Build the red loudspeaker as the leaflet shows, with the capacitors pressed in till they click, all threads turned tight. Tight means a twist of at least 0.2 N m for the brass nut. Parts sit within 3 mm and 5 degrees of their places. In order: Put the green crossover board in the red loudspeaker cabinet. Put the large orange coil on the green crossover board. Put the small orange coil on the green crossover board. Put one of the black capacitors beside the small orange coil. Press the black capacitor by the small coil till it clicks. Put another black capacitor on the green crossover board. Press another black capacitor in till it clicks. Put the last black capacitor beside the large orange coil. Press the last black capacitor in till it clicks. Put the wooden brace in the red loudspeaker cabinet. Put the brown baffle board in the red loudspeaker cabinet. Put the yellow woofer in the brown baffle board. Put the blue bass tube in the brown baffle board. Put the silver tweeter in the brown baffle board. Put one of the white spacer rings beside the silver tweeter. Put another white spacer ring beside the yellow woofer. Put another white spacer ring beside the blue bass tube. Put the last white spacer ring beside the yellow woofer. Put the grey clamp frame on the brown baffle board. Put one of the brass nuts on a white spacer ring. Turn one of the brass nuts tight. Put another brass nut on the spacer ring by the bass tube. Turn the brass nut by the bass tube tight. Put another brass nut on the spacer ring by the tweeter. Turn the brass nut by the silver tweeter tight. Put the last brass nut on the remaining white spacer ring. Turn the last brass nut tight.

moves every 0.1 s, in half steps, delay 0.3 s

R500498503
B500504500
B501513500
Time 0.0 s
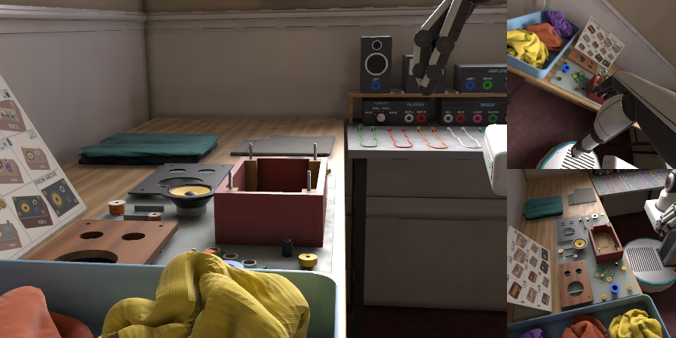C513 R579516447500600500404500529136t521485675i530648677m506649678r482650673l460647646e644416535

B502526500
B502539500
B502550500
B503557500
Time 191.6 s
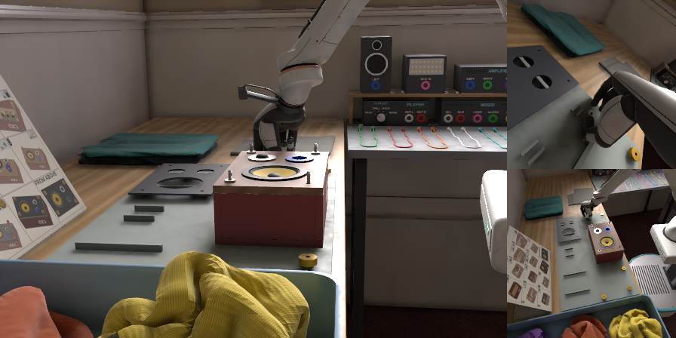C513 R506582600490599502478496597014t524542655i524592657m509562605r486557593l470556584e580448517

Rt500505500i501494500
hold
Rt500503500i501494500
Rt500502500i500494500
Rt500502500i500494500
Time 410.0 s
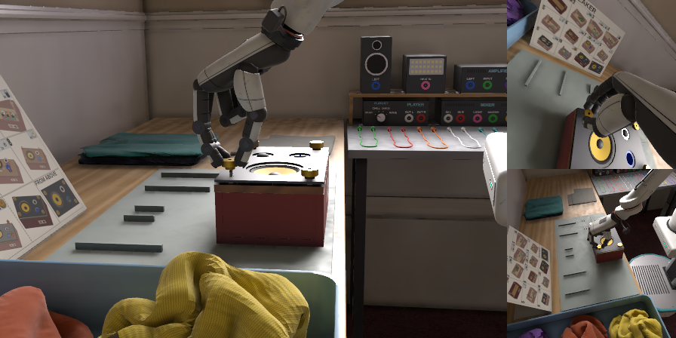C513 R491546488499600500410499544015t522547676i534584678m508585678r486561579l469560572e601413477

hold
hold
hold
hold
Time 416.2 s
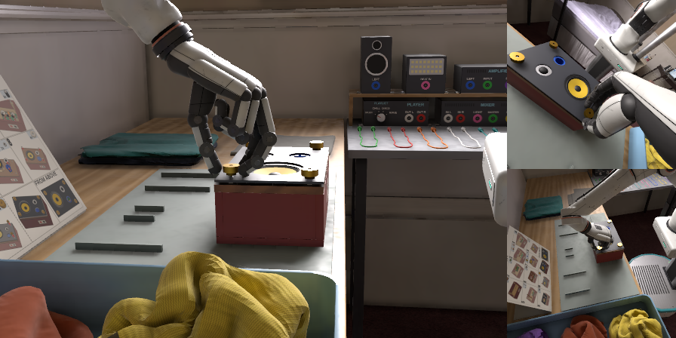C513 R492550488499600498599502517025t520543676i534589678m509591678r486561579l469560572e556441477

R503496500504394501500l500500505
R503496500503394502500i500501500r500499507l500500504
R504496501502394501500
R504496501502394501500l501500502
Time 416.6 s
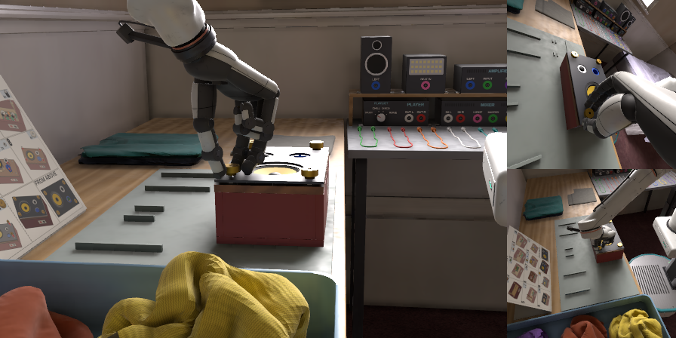C513 R492550488500600498555501583026t521543676i533590678m509591678r486558588l469556578e568430469

R504496501502394501500r500500501l501500502
R506496499500396503500
R506496499499402502500l500499502
R507496500499404502500
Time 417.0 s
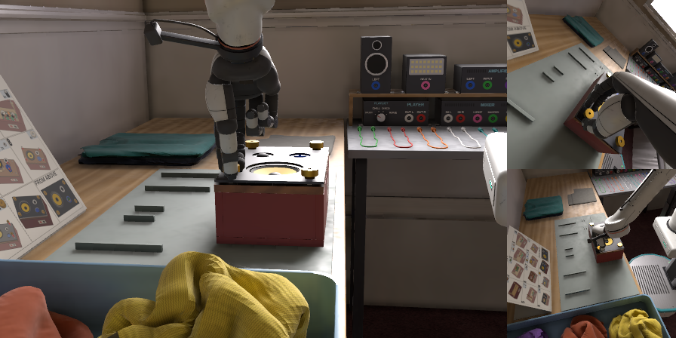C513 R492550488501600500468500595027t521542676i533591678m509591677r486557593l470556583e585419471

R506496502498412503500
R506496502498446503500
hold
R501498498500498503500
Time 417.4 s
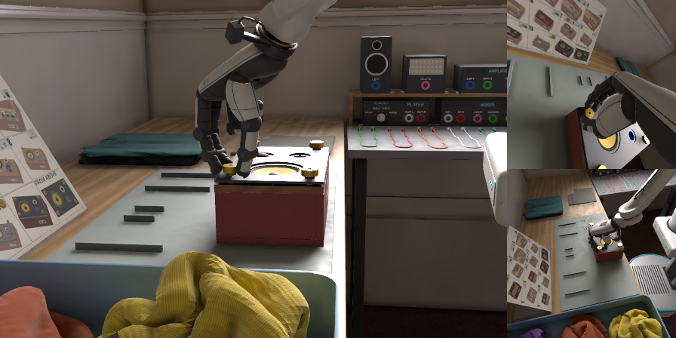C513 R492550488501600501418501557027t521542676i534591678m509591677r486557593l469555584e598414477

R500498500
hold
hold
hold
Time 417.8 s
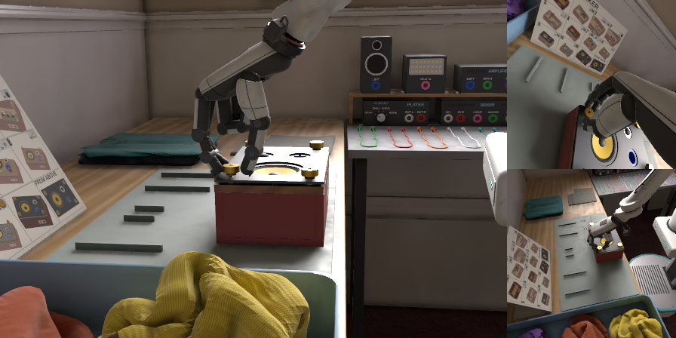C513 R492549488500600501410499543027t521542676i534591678m509591677r486557593l469555584e599413477

R502498501498502499500t500504500i500496500m500496500
R502498501498504499500
R502498501499504502500i500496500m500496500
R503498500499506502500t500499500i500501500m499501500
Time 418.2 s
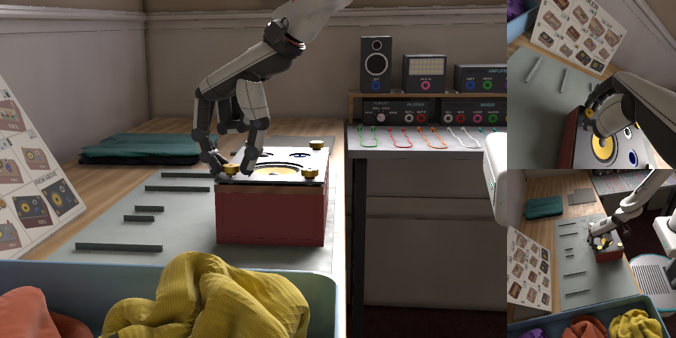C513 R492549488500600500410500545023t521544676i534589678m509589677r486557593l469555584e599413477

R503498500500510500500t501512496i499494498m499495498r500500498l501501498
R500498500500518500500t502520494i498490497m499492497r500500496l501501496
R500500500500546500500t502523492i498488496m500489496
R500498500501574498500t504528490i498486495m500489495r500500496l501501496
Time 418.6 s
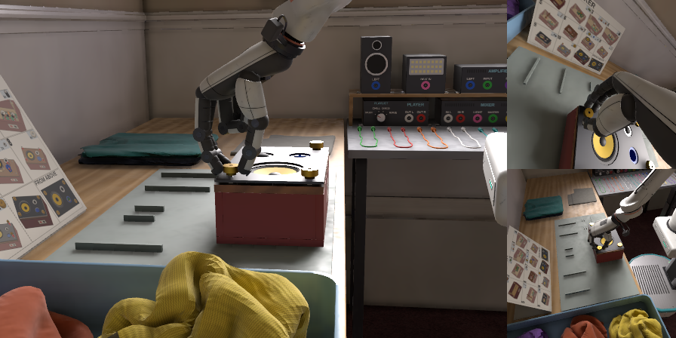C513 R492549488500600500413500549019t521547676i534588678m509588677r486557593l470555584e599413477

R499498502501592498500t504531487i497484494m499488494r499500496l501501497
R499500502501598498500t505534486i497483494m499487494r499500496l501501497
R499498502501602498500t505536485i497482494m499486494r500501496l500501497
R500498503501604498500m500486494r500501496l500501497
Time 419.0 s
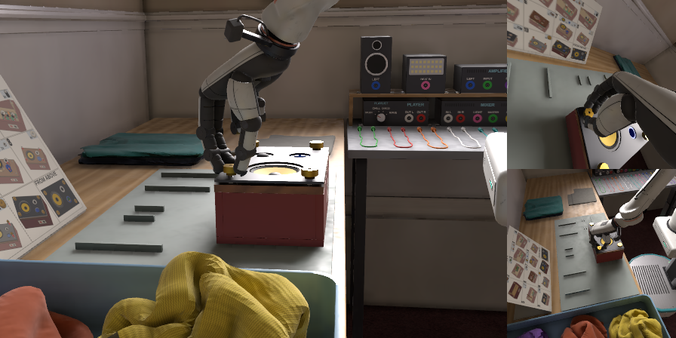C513 R492549487499600499455500589014t521549675i534586677m508584676r486557587l470557578e591416473

R500500503500604497500t505534486i497483494m500487495r500501496l500501497
R500500503498604499500t504530489i497485495m500489496r500501496l500501497
R502500504498606499500t503526491i497487496m500491497l500501497
R502500504498606499500t503522492i497489496m500493497r499502498
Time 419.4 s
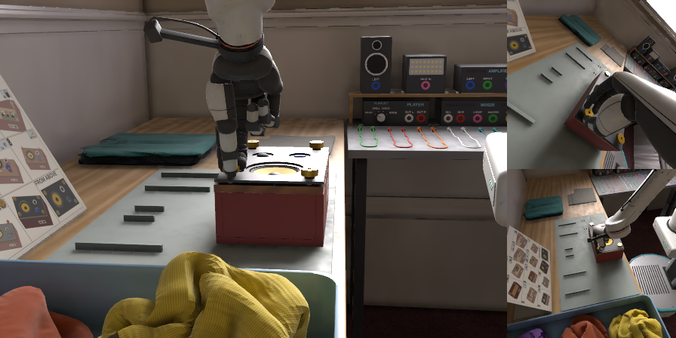C513 R492550487499600500532501595014t521549675i534585677m508584676r486558582l470558575e574425469

R502500504498606499500t503519494i497491497m500495498
R502500504498606499500t503516495i498492497m500496498r499502499
R504500505496606499500t502514496i498493498
R504500505496606499500m500497499
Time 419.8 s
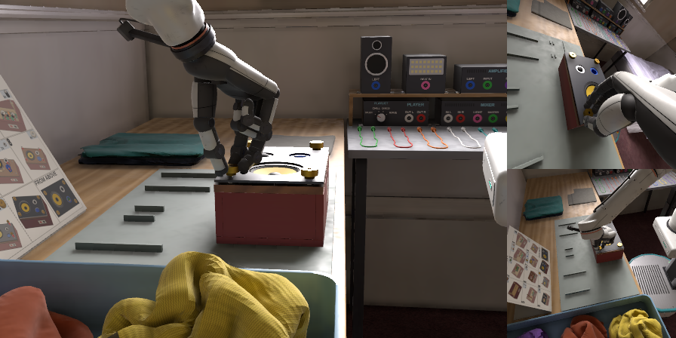C513 R491550488498600501585501552015t521549676i534586678m509584677r486560580l469559572e559437472

R504500505497606500500t502517494i498492497m500496498
R505500504497606500500t503519494i498491497m500495498
R505500504497578500500t503519494
R503498502496536502500t504523492i498489496m500493497
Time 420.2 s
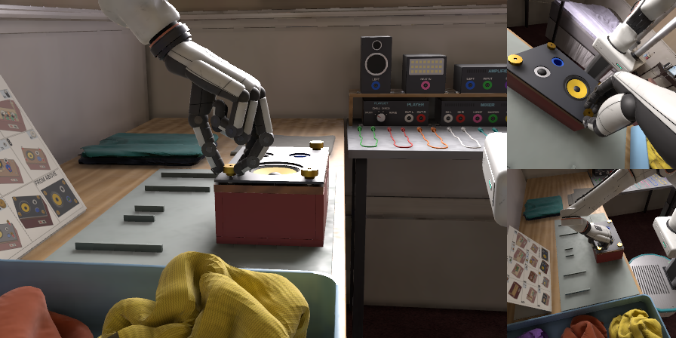C513 R491550488499600501594501465015t521548676i533586678m508584676r485561579l469559572e553444483

Rt504524492
R504500501i498488496
Ri498489496
Rt502511497i499495499m500496499
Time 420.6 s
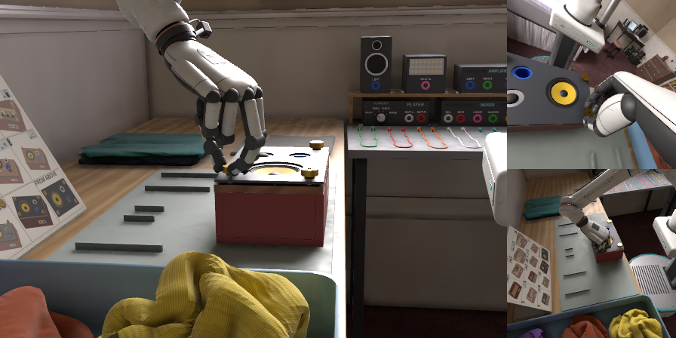C513 R491550489499600500582501442015t521549676i534586677m508584676r485561579l469559572e555443488

R504500501500496500500t500499500i499500500m500500501
R504500501500492500500t500499500i500501500m500501500
R503500502500488500500t500499500i500502500m500502500
R503500502500462500500t500499500i500502500m500503500
R502500501500424500500i500502500m500502500
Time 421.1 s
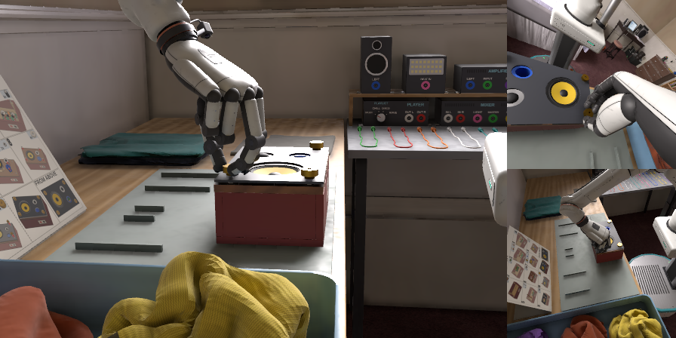C513 R492550489499600500583501445018t521546676i533586678m508585677r485561579l469559572e555442488

R501498498500402500500
R502498497503396500500t500500499m500500499
R502498497503394500500r501500500l499500500
R502498497503392500500t500501499
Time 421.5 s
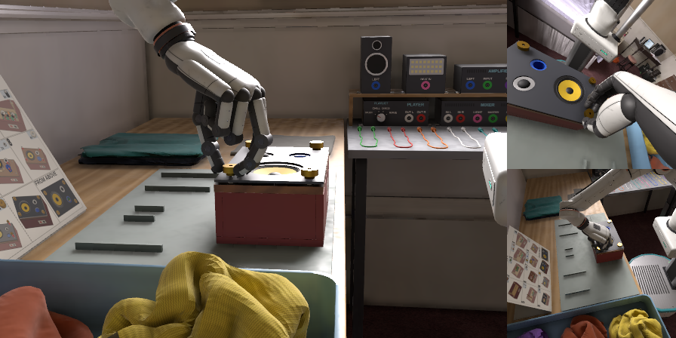C513 R492550489498600499598501481022t521545676i534589678m508588677r485561579l469559572e554443481

R503496500503394500500
R503496500503392500500
R503496500502394501500r499500500l501500500
R503496500502394501500
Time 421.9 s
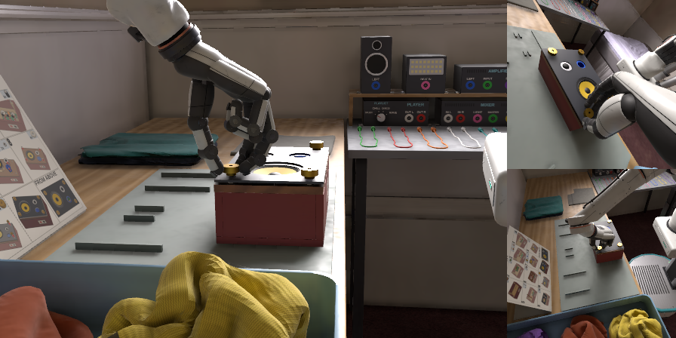C513 R492550488499600498582502558022t521544675i534589678m508588676r486561579l468559572e561435471

R504496501502394501500
R504496501502394501500t500501500
R504496501500396503500
R504496501500398503500t500501501
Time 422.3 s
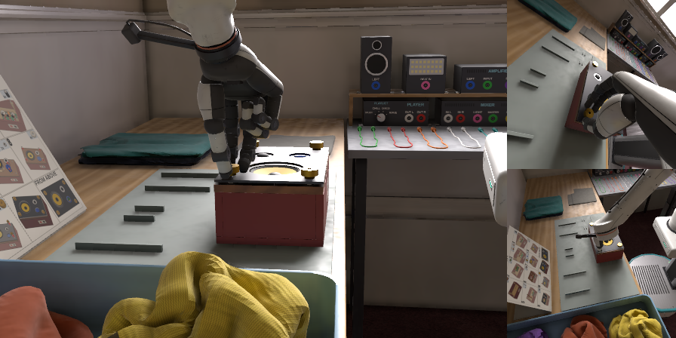C513 R492550488501600499514501599022t521545675i534589678m508588676r486560580l468559572e577423469

R506498502500402503500
R504498501498404503500t499501500
R504496501498418503500
R504494501498456503500
